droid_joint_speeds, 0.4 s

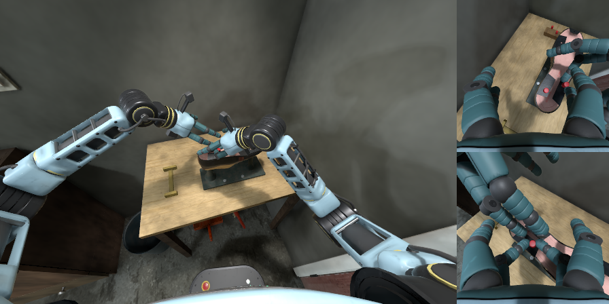R joints 32 18 -33 120 38 -82 93, 502 5 215, 50 57 -66, 76 -65 1, 112, tips 19 -66 131, 19 66 131, -19 12 130, -19 -13 130. L joints 69 44 -62 108 -106 61 -84, 549 50 245, 43 -57 -71, -80 -61 1, 112, tips 19 66 131, 19 -66 131, -19 -66 131, -19 66 131. Torso joints 701. Base. Head -5 49. Camera 132 -6 598, 66 -5 -75, -8 -100 0

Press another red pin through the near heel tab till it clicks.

[-0.02, 0.00, -0.01, 0.00, -0.01, 0.02, -0.01, 0.00, 0.000, 0.000, 0.000, 0.000, 0.000, 0.000, 0.000, 0.000, 0.000, 0.000, 0.000, 0.000, -0.05, -0.08, -0.05, -0.07, -0.08, -0.06, -0.01, 0.00, 0.000, 0.000, 0.000, 0.000, 0.000, 0.000, 0.000, 0.000, 0.000, 0.000, 0.000, 0.000, 0.000, 0.000, 0.000, 0.000, 0.00, 0.00]
